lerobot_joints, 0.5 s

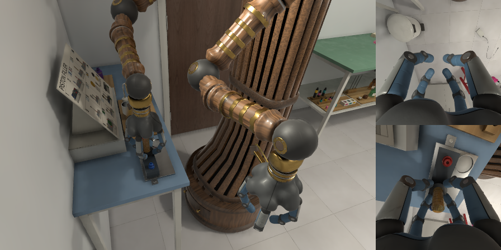R joints 12 62 -104 85 63 -75 -59, 579 101 862, 0 0 -100, -76 65 0, 41, tips 0 -30 178, 30 0 178, 0 30 178, -31 1 179. L joints -27 42 99 115 -43 -104 -56, 416 546 924, -2 -2 -100, -86 -50 2, 40, tips 0 30 179, 30 0 179, 0 -30 179, -30 0 179. Torso joints 511. Base. Camera 775 732 1514, -40 -66 -63, -86 51 2
{"right_j1.pos": 11.8, "right_j2.pos": 62.4, "right_j3.pos": -104.2, "right_j4.pos": 84.9, "right_j5.pos": 62.6, "right_j6.pos": -75.2, "right_j7.pos": -58.8, "right_grip.pos": 21, "right_thumb_x.pos": 0.0, "right_thumb_y.pos": -30.4, "right_thumb_z.pos": 178.5, "right_index_x.pos": 29.7, "right_index_y.pos": 0.3, "right_index_z.pos": 178.4, "right_middle_x.pos": 0.4, "right_middle_y.pos": 30.0, "right_middle_z.pos": 178.4, "right_ring_x.pos": -30.5, "right_ring_y.pos": 0.6, "right_ring_z.pos": 178.8, "left_j1.pos": -27.4, "left_j2.pos": 41.5, "left_j3.pos": 99.1, "left_j4.pos": 114.8, "left_j5.pos": -42.7, "left_j6.pos": -103.6, "left_j7.pos": -55.8, "left_grip.pos": 20, "left_thumb_x.pos": 0.0, "left_thumb_y.pos": 29.7, "left_thumb_z.pos": 178.9, "left_index_x.pos": 29.6, "left_index_y.pos": 0.1, "left_index_z.pos": 178.5, "left_middle_x.pos": 0.0, "left_middle_y.pos": -29.6, "left_middle_z.pos": 178.5, "left_ring_x.pos": -29.7, "left_ring_y.pos": 0.1, "left_ring_z.pos": 178.5, "t1.pos": 510.6, "forward.pos": 0.0, "left.pos": 0.0, "turn_left.pos": 0.0}

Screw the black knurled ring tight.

{"right_j1.pos": 13.4, "right_j2.pos": 55.3, "right_j3.pos": -96.5, "right_j4.pos": 85.0, "right_j5.pos": 55.5, "right_j6.pos": -81.8, "right_j7.pos": -5.4, "right_grip.pos": 13, "right_thumb_x.pos": 0.0, "right_thumb_y.pos": -17.0, "right_thumb_z.pos": 172.0, "right_index_x.pos": 9.6, "right_index_y.pos": -0.1, "right_index_z.pos": 168.3, "right_middle_x.pos": 0.2, "right_middle_y.pos": 10.7, "right_middle_z.pos": 168.8, "right_ring_x.pos": -8.8, "right_ring_y.pos": 0.3, "right_ring_z.pos": 168.2, "left_j1.pos": -27.4, "left_j2.pos": 41.5, "left_j3.pos": 99.1, "left_j4.pos": 114.8, "left_j5.pos": -42.7, "left_j6.pos": -103.6, "left_j7.pos": -55.8, "left_grip.pos": 21, "left_thumb_x.pos": 0.0, "left_thumb_y.pos": 30.0, "left_thumb_z.pos": 179.0, "left_index_x.pos": 30.0, "left_index_y.pos": 0.0, "left_index_z.pos": 178.7, "left_middle_x.pos": 0.0, "left_middle_y.pos": -29.9, "left_middle_z.pos": 178.7, "left_ring_x.pos": -30.0, "left_ring_y.pos": 0.0, "left_ring_z.pos": 178.7, "t1.pos": 510.2, "forward.pos": 0.0, "left.pos": 0.0, "turn_left.pos": 0.0}
